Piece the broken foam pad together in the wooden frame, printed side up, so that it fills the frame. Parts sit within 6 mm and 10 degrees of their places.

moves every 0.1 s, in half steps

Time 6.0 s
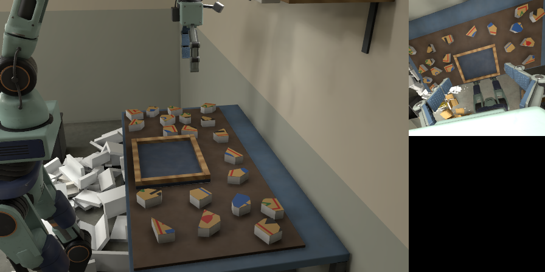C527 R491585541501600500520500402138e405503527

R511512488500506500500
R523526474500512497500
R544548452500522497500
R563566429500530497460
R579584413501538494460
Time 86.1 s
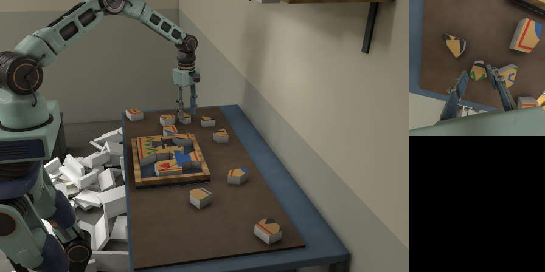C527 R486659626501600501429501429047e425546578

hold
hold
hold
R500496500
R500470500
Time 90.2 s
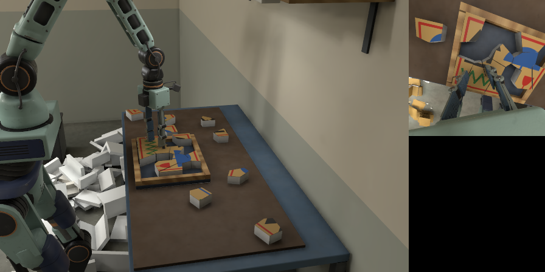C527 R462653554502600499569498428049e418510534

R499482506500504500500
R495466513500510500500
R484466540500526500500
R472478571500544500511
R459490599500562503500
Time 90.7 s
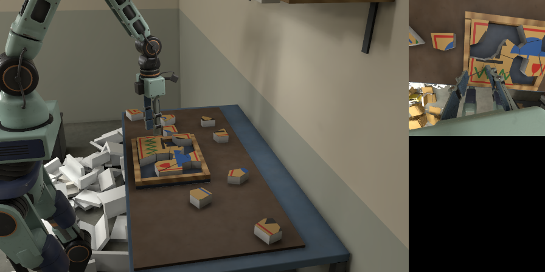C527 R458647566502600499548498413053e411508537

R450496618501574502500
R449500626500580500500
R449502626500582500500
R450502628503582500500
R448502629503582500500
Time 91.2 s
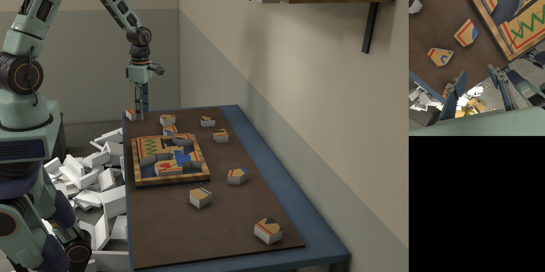C527 R445647597500600499482499402060e403511557

R449506626502580499500
R449514626503580498500
R452524619503576498500
R457528606502568499500
R469526578502550499500
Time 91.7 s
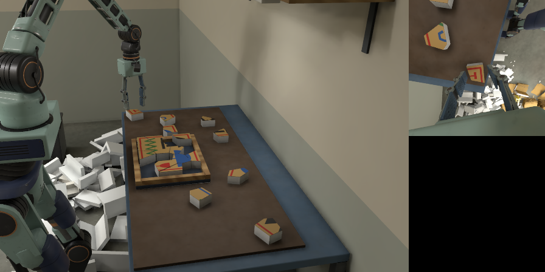C527 R431652632500600500419500441060e393523577

R482520547503532498500
R492510520
R499502506503504500500
hold
hold
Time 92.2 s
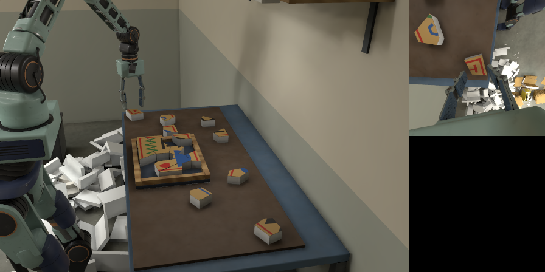C527 R430654636501600501414501450060e391526582

R500516500
R500530500
R502526499
R502514499
hold
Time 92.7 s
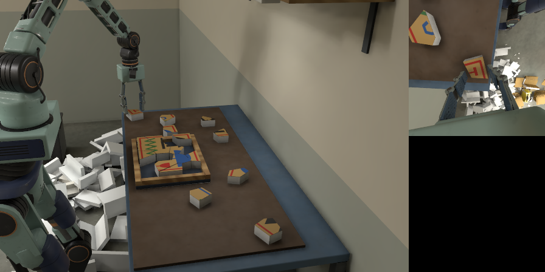C527 R430659636501600501414501449060e392529584

R500502500500500500469
hold
hold
hold
hold
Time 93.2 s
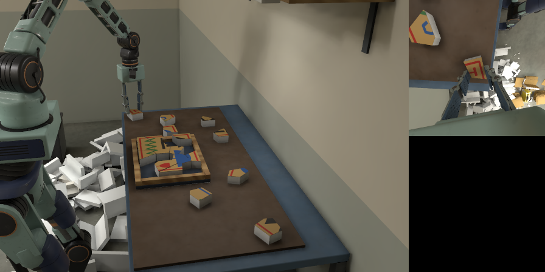C527 R430659636501600501414501449040e392529584

R500500500
R500496500
R500470500
R500442497
R503434483500502500500
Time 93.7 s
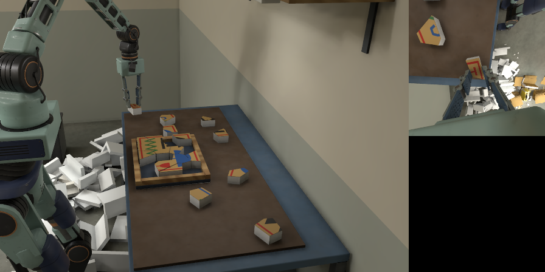C527 R430650635501600501414501450032e390525581

R508442463500504500496
R520460430500506500500
R528474400500506500500
R531486381498508501500
R533494369498510501500
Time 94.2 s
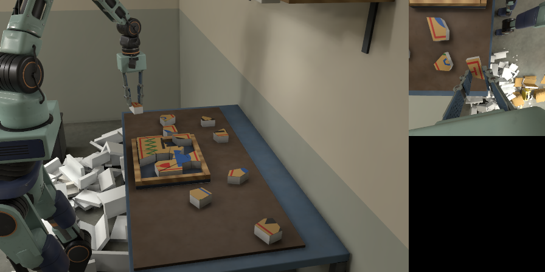C527 R436642611501600502411502455031e391513566

R535500368497510500500
R534500367497510500500
R533500369498512501500
R534500367498512501500
R535500368497510500500
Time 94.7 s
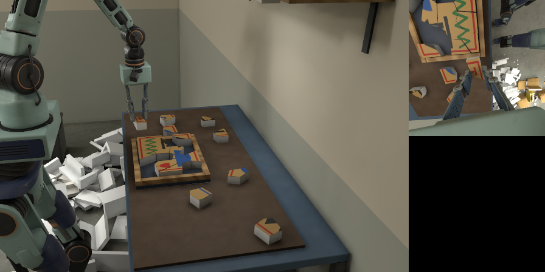C527 R445642574501600502406501465031e395505549

R533500369497510500500
R533500369497510500500
R533502369498510501500
R535504368498510501500
R534508371497510500500
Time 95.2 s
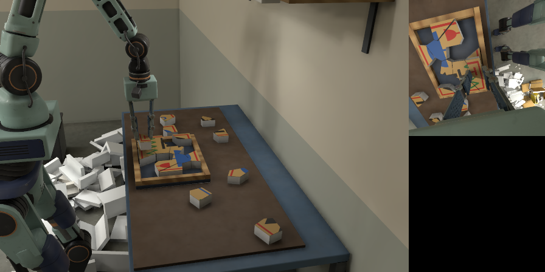C527 R455643538501600501404501474031e400503536

R532512378497510500500
R529514392497508500500
R523512421499506498500
R514510451499504498500
R507504478
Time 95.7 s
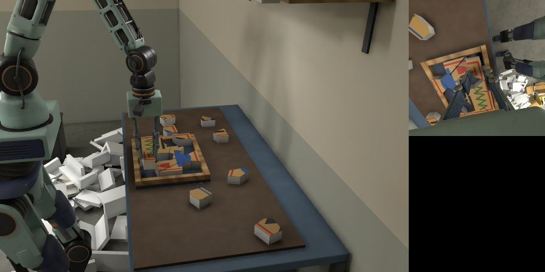C527 R460646516501600501402501480031e409505529

hold
hold
hold
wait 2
R500506500498498501500
R499512498498496504500
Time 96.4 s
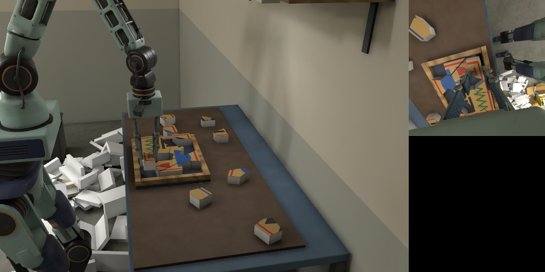C527 R460646516501600500402501479031e410505530

R500520500
R502526499
R499526498
R500522500
R500514500
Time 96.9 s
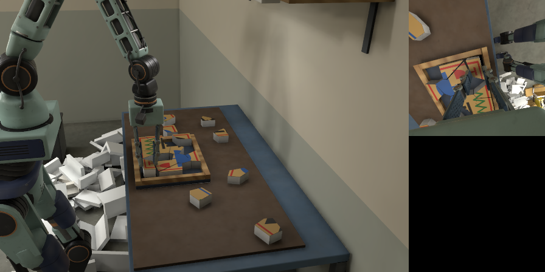C527 R460652516499600500402499478031e416508531

R500508500499500498520
hold
hold
hold
hold
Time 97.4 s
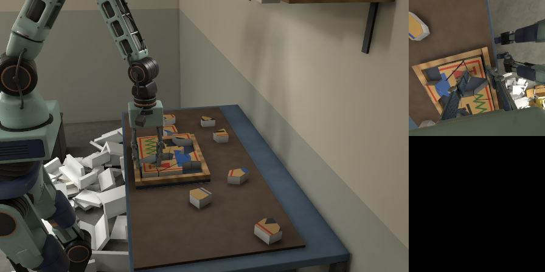C527 R460653516500600499402500478052e416509531

hold
R505482497
R515466490
R537466472497498500500
R560478453497498500517
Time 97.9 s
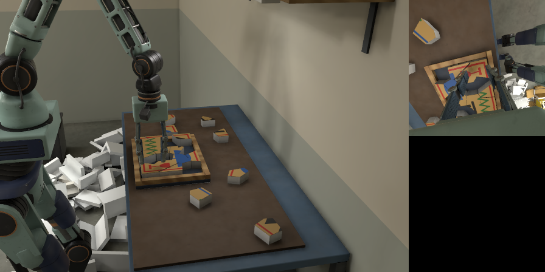C527 R466647512500600498403500477052e414507530

R586490435496498501500
R602498422494496499500
R610502416493494497500
R611502415492496496500
R610500416492496496500
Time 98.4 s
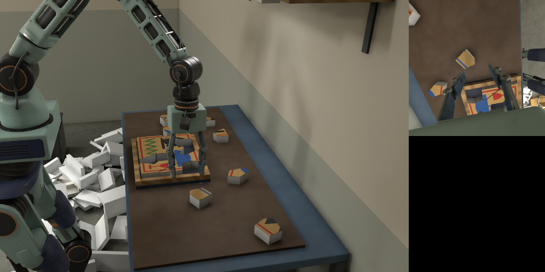C527 R494646490501600493403499474069e431518526

R608500417494496495500
R608502417494496495500
R610502416492496496500
R610508416492494496500
R608516417494494495500
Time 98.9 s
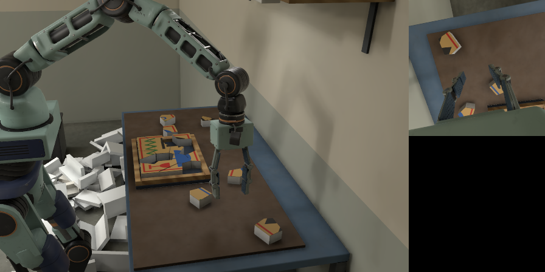C527 R523647467503599487405499470069e449538514

R603524421494496495500
R594528432494496495500
R571526451
R544520469
R523510484
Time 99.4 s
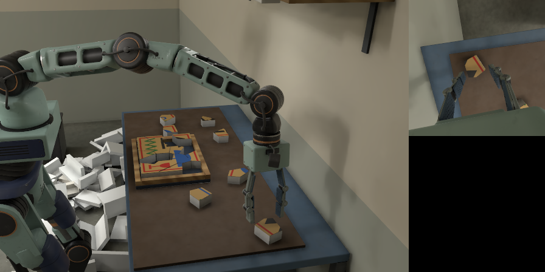C527 R542653453505599484405499467069e459567499

R509504496498500497500
hold
hold
R500516500
R500532503
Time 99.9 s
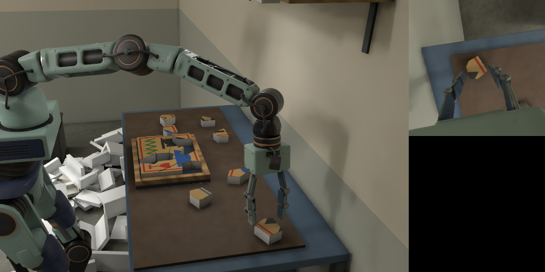C527 R542656453506598483405500468069e459568499

R500530503
R501516502
hold
R500502500500500500466
hold
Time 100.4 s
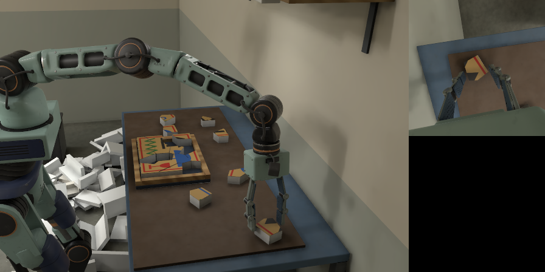C527 R542659453506598483405500468065e459570499

hold
hold
hold
hold
R500496500
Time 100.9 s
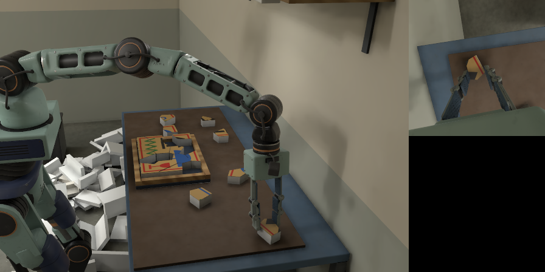C527 R542659453506598483405500468041e459570499

R500470500
R498442501500498500500
R493432515500488500500
R483442531500476500500
R470458558500456500496e472400554
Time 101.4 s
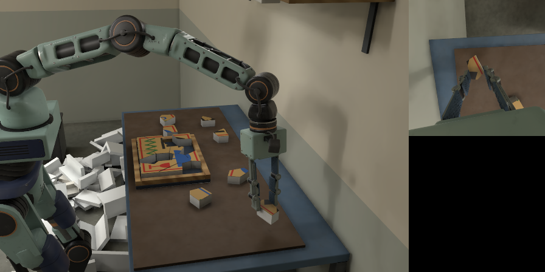C527 R540645458509598484411501455037e457557503

R455472583501436502500
R446486601501424502500
R440496610501416502500
R439502611500416503500
R439502611500416503500
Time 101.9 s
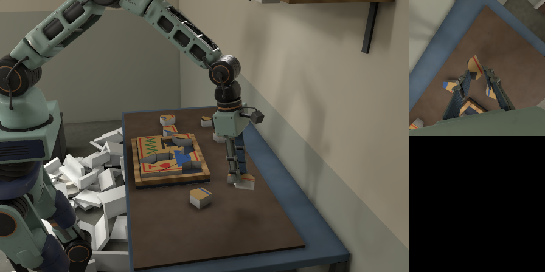C527 R525642486518598493466500406037e443530514

R439500611502416503500
R439500608502416503500
R439500608502414503500
R440500610501414502500
R440500610501414502500
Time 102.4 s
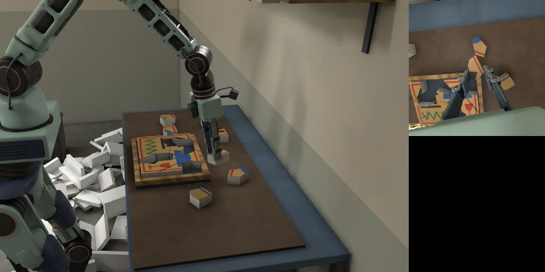C527 R508642516517598507544499410037e431518514

R439500608501414502500
R439504608501414502500
R439508608501416502500
R443510603501422502500
R450512593501428502500
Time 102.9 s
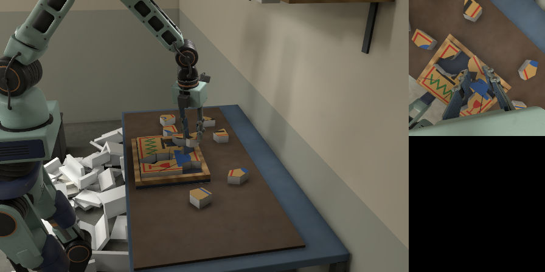C527 R492644545506599516594499467037e427515515

R463512565501448502500
R477510540501468502500
R491506519502486499500
hold
hold
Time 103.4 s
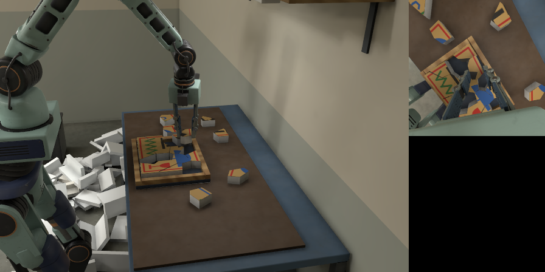C527 R488646553503599517599499488037e429516516

hold
R498506497501502502500
R495514493503504500500
R497526495
R499532498
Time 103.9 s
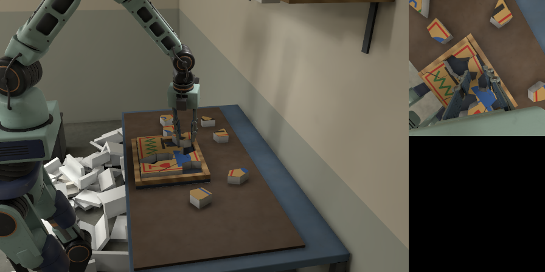C527 R488650552503598518599500486037e430517515

R500534500
R500528500
R500518500
R500508500499500498524
hold
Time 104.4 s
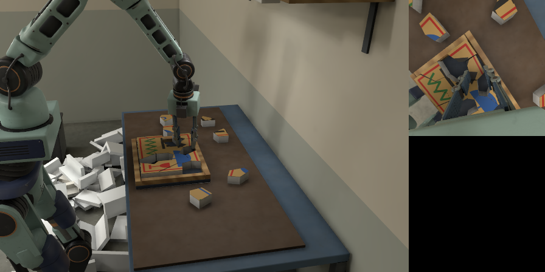C527 R488655552503598518599499486043e433520516

R500500500
hold
hold
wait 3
R501478502500502500500
R503458508500506500500
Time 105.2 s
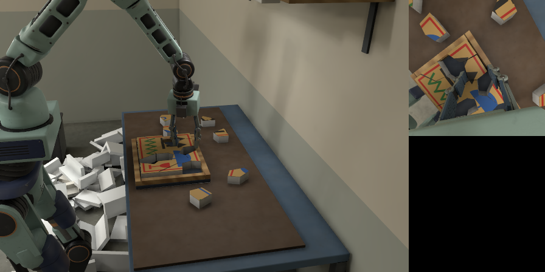C527 R488654553504598518599499486061e432519516

R506456530498516501500
R516468557495530503496
R524484590492548503500
R530496613491560504500
R533502628492568506500
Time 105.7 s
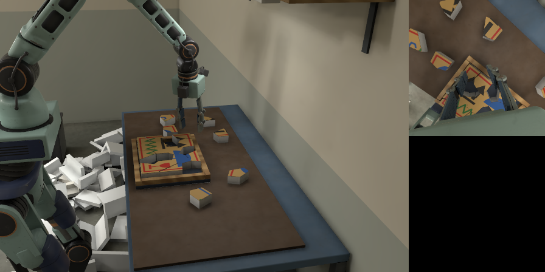C527 R492646568506599513591500459057e430519533

R536504631492570506500
R534508630492570506500
R533514631493570507500
R531524622495566506500
R531528610496560505500
